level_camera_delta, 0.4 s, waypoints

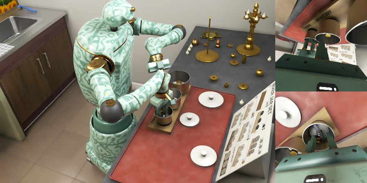R 34 982 1011, -1 100 0, -72 -1 -70, 36. L 51 911 1152, 18 72 -67, 96 0 27, 0. Base. Camera 1061, -6 63 77, 100 9 0

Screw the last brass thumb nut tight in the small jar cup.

R500500501501395500500 L500500500
